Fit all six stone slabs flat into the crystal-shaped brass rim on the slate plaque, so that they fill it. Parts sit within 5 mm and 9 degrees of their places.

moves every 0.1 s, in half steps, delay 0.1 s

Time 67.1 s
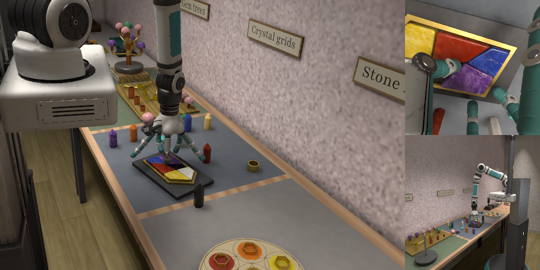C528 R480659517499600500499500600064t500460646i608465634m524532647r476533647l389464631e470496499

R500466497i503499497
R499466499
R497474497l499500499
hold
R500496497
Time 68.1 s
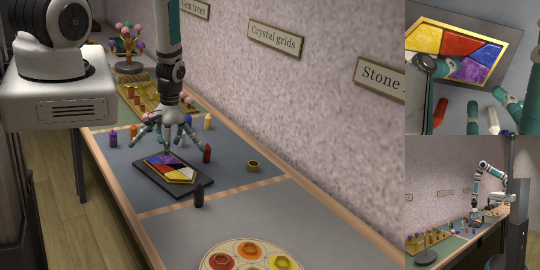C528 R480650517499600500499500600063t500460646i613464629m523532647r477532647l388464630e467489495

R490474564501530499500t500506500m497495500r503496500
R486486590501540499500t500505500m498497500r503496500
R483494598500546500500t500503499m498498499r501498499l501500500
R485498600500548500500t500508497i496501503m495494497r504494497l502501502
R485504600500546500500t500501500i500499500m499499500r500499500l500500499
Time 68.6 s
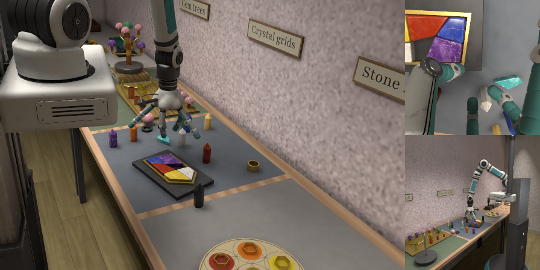C528 R477645535500600500527500596048t500469647i613464629m519526647r481527647l387463629e461488499

R486518593501544499500t500504499i499500501m498497499r502497499l501500501
R487536586501540499500t500506497i495502504m497495498r504495498l506502505
R490546561503528500500t500498501i501500499m501502501r500500501l499500499
R496546529503514500500
R497532506m503504502
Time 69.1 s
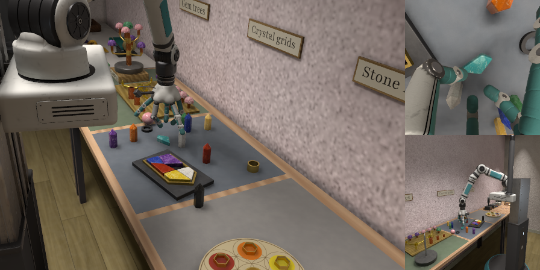C528 R474652560500600499561500579035t500475644i609465633m515521645r484522645l391464632e456503509

R499512499
hold
R500496497500500500500
hold
hold
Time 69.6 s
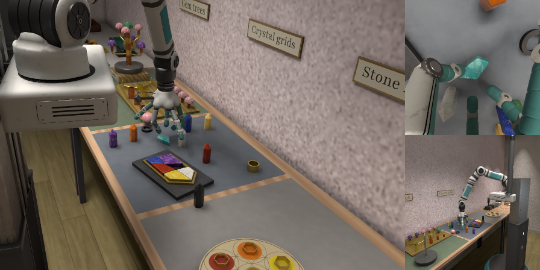C528 R474657561500600500563500578044t500470647i613464629m518525647r482524647l387464629e457507510

R499510499
R497524497
R497532497
R499536499t500502500m499499500r501499500
R500532497t500504499i499500501m498497499r502498499l501500501
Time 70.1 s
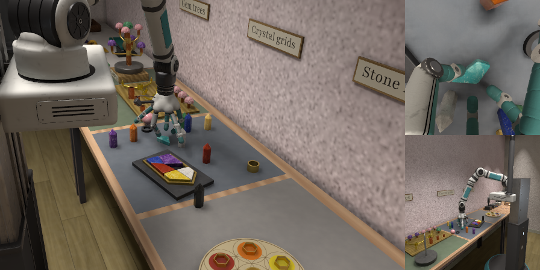C528 R474661561500600500563500578044t500470647i613464629m518525647r482524647l387464629e457511512

R500524497t500501500i500499500m499499500r501499500l499500500
R500512497i500499500
Ri500500499
Ri500501500l501500501
Rt500502500m499499500r501499500
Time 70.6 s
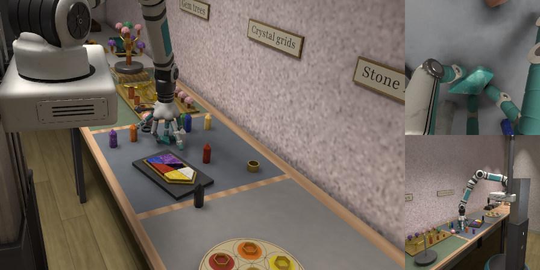C528 R474667561500600500563500578041t500471647i613463629m517523647r483523646l386463628e457516513

Rt500505500m497496500r503496500
Rt500508500m495493500r505493500
Rt500510500m494491500r506491500
Rt500503499i502499498m499498499r501498499
Rt500507496i500500499m496494496r503496497l502501502
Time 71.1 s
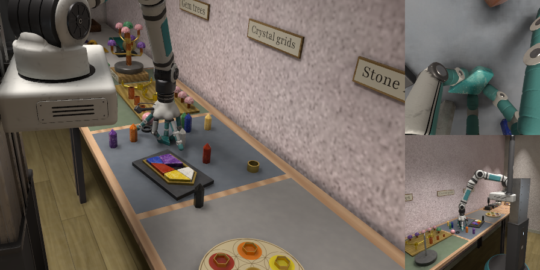C528 R474667561500600500563500578030t500477647i610465632m514519647r487518647l387463629e457515513

Rt500513492i497501502m493490493r506492494l505502505
Rt500514492i495501504m493489493r507491494l507502506
Rt500515492i495501504m492488493r507490494l507502506
Ri497501502l506502505
Ri498501501l506502505
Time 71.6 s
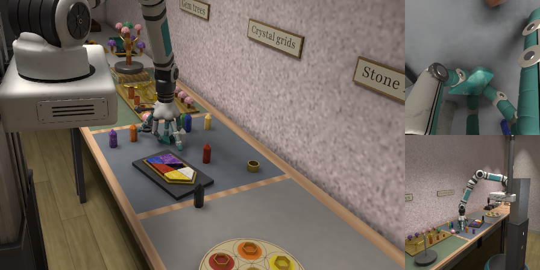C528 R474667561500600500563500578028t500479646i603467638m513519646r488518646l393465635e457516513

Ri498501501
Ri496501503
R499494499i494502504l502501501
R500476497i495501503
R500456494500504500500i499500500l501500501
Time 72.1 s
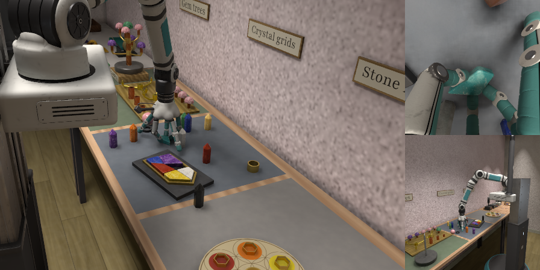C528 R474667561500600500563500578027t500479646i598468641m513519646r488518646l400467640e457515513

R502434486500516500500i500500499l504501502
R505420474500528500500i499501501
R507428463500542500500i496501502l503501502
R509448454500554500500i496501502l504501502
R513468450500562500500i499500501
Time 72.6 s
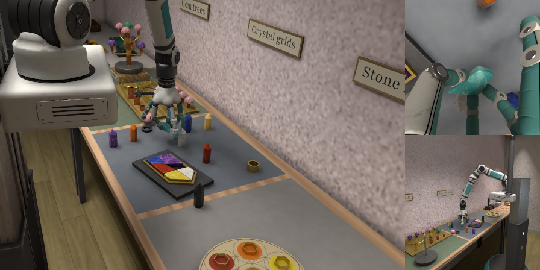C528 R475651556500600500577500563027t500479646i595469643m513519646r488518646l404469642e457500507

R513480447500564500500i498501501l502501501
R512490446500566500500i499501500r507491495l502501501
R512496446500566500500i501500499m492487493l502501501
R512498446499566501500i500500499
R513498447500566500500i498501501
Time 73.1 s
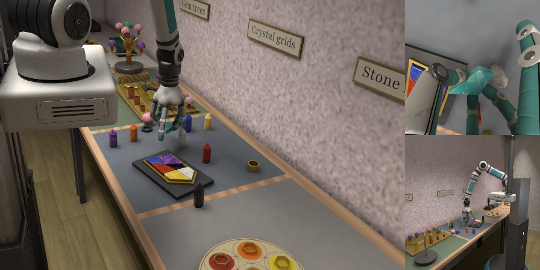C528 R479646542500600500600500507027t500479646i591470644m513519646r488518646l408470644e460491501

R513498444499566499500
R512496446499566499500
R512496446500566500500
R512498446500564500500
R512500446500564500500
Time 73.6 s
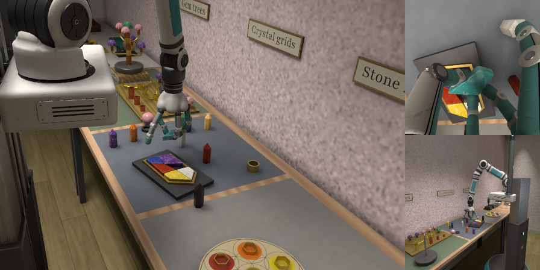C528 R482646527500600500584500446027t500479646i590471645m513519646r488518646l409471645e465488496

R512500446500566500500
R513504447499566499500
R513508447499564499500
R512520449501562499500
R511532453501556499500
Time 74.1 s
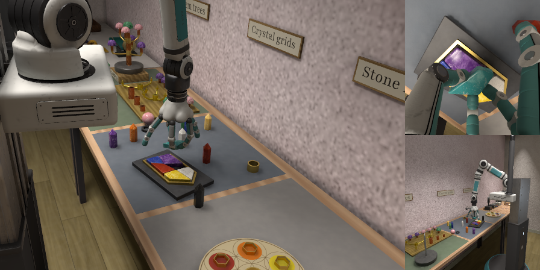C528 R486647513500600499537499407027t500479646i589471645m513519646r488518646l409471645e471486491

R506538467500536500500
R501536484500516500500
R500522494500506500500
hold
R499498499
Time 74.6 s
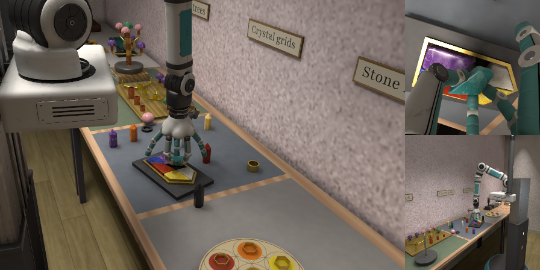C528 R488656506500600500507500400027t500479646i589471645m513519646r488518646l409471645e477493492

hold
hold
hold
R497506497501504499500
R497512497501506499500
R499512499
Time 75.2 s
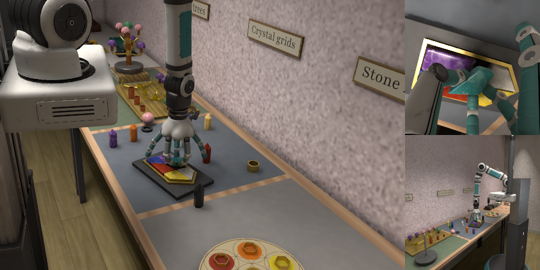C528 R488658506500600500506500400027t500479646i589471645m513519646r488518646l409471645e477494492

R500508500
R499504499
R500502497
R500500497
hold
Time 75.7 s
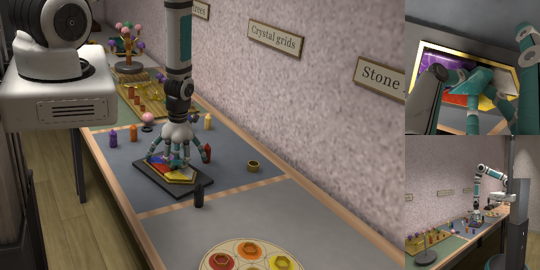C528 R488660506500600500505500400027t500479646i589471645m513519646r488518646l409471645e478496494

hold
Rt500507497m496493497r503495498l501500500
Rt500499500m500499500r500499500l501500500
Rm500501500r500501500l499500500
Rm500501500r500501500l499500500
Rt500500499m500501499r499501499
Rm501501499r499501499
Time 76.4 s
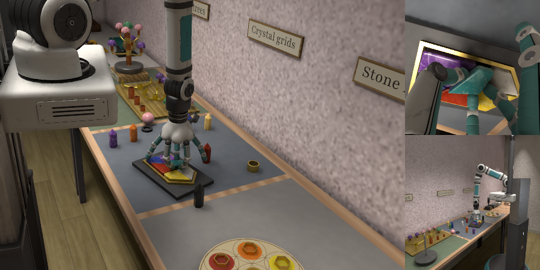C528 R488660506500600500505500400031t500477646i589471645m514520647r487519647l409470645e478496494

Rt500497499m502502499r498502499
Rt500497500
Ri511496494r498502501l490497494
Ri513495492l487496492
Rt500499501i513495492m500500501r499501501l487496492
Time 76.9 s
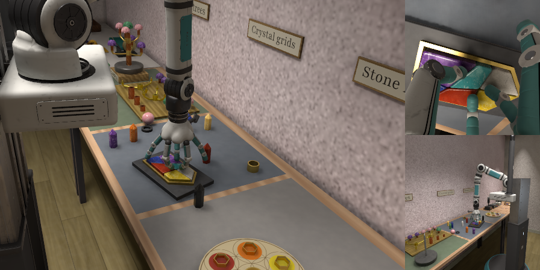C528 R488660506500600500505500400037t500474646i594470643m516522646r485521646l404469642e478496494

R499496499i512496491l489496492
R499492499i511497491l492497493
R498488496i508497493
R498482496i505498495l496499496
R500472497l498499498
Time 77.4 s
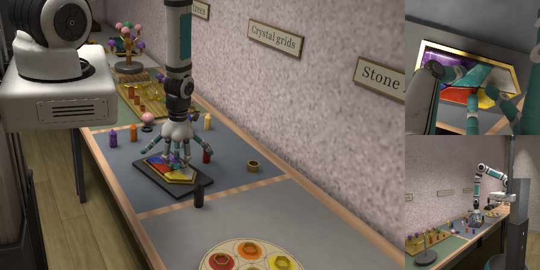C528 R488658506500600500505500400038t500473647i611464631m516522647r484522646l392465634e477495493

R499466499
R499466499
R499474499i501500500
Rl496499497
hold
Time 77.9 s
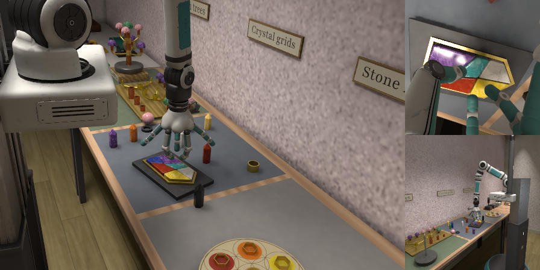C528 R488651506500600500505500400038t500473647i613463628m516522647r484522646l393465634e475488490

hold
R500498497l497499497
hold
R500494497t500499500m501501500r499501500
R499476499t500495500m503504500r497504500
R499456499t500492500m505507500r495507500l499500499
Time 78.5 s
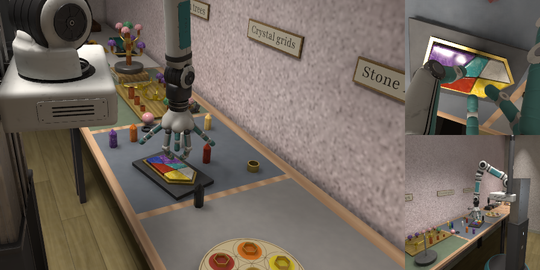C528 R488650506500600500505500400038t500473647i613463629m516522647r484522646l388464630e475488490

R499432499t500490500m506508500r493509500
R497416497503500500500t500489500m507509500r493510500
R497412497506500497500t500491500m506507500r494508500
R498418496506500497500
R500426497504500496500
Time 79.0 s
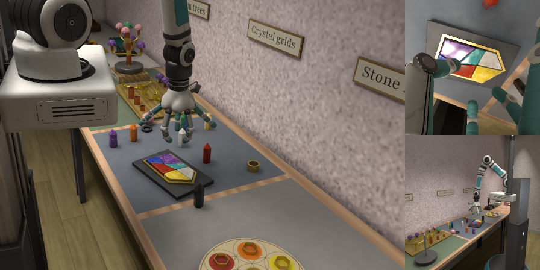C528 R488632506502600503505502400066t500459647i613463629m524533647r476533646l387464629e467473479

R500434497504500496500
R499444499506500497500
R499452499507500495500
R498462496505500494500
R500470497504500496500
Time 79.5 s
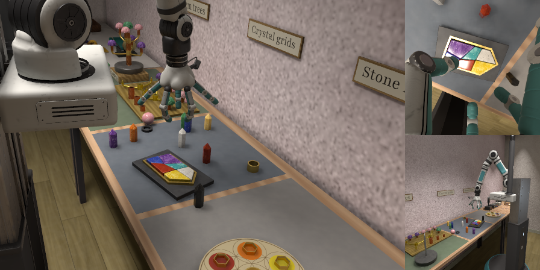C528 R488615507506600508505507400071t500456647i613463629m526535647r474536646l387464629e457461466

R499480499504500498500
R499488499504500498500
R500492497
hold
hold
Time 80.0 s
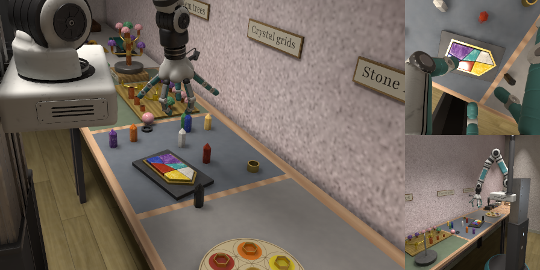C528 R488610507508599511505511401071t500456647i613463629m526535647r474536646l387464629e453458462

hold
hold
hold
R500500497
hold
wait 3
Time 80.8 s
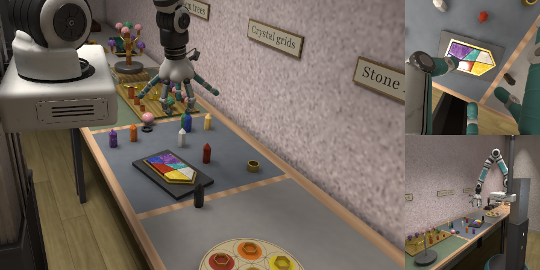C528 R488610507508599511505511401071t500456647i613463629m526535647r474536646l387464629e453458462

hold
hold
hold
hold
hold
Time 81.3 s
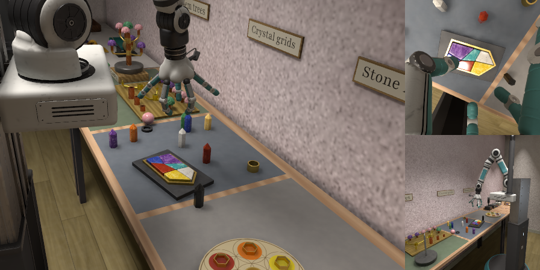C528 R488610507508599511505511401071t500456647i613463629m526535647r474536646l387464629e453458462

done
